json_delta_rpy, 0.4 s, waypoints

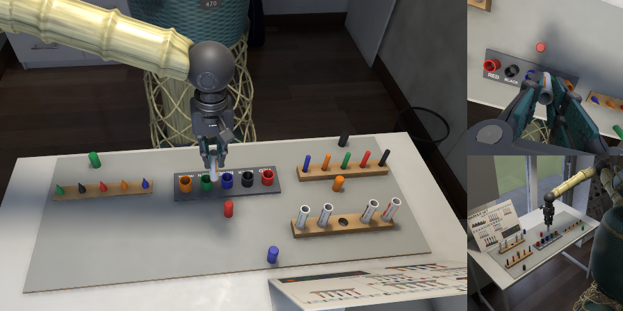R 658 -129 168, 1 1 -100, -20 -98 -1, 17. Camera 1170 -268 781, -61 22 -76, 32 95 2

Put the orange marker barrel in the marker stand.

{"arm": {"position": {"x": -41.1, "y": -61.9, "z": -11.0}, "rotation": {"roll": -0.3, "pitch": 0.4, "yaw": 0.0}, "grip": 0.08}}
